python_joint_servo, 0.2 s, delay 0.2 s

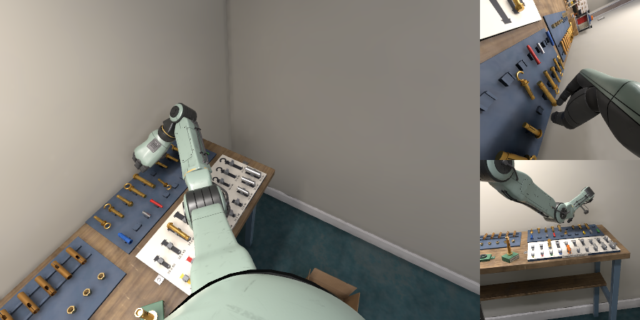R joints -33 48 54 51 -100 -128, 548 510 74, 14 52 -84, -94 33 5, 9, tips 19 36 149, 21 76 150, 8 53 90, -13 49 80. Torso joints 625. Base. Camera 105 22 752, 63 18 -76, 27 -96 0
arm.servo_j([-0.581, 0.829, 0.937, 0.884, -1.743, -2.233])
arm.gripper.move(0.009)
arm.move_thumb(0.019, 0.036, 0.149)
arm.move_index(0.021, 0.076, 0.150)
arm.move_middle(0.008, 0.053, 0.090)
arm.move_ring(-0.013, 0.049, 0.080)
torso.move(0.625)
base.move(0.000, 0.000, 0.000)

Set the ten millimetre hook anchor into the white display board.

arm.servo_j([-0.556, 0.663, 1.271, 0.839, -1.854, -1.950])
arm.move_index(0.020, 0.076, 0.150)
arm.move_middle(0.008, 0.052, 0.089)
